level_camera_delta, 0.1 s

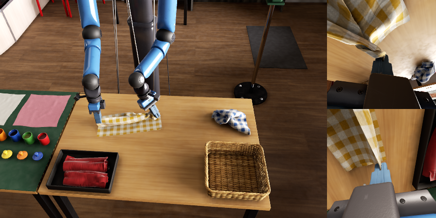R -363 1061 963, 0 98 -18, 2 -18 -98, 2. L -71 1060 992, 38 91 -15, 73 -20 65, 3. Base. Camera 1156, -2 72 70, 100 3 0

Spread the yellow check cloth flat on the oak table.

R503478499496500500498 L503478494491490508497 B500500500
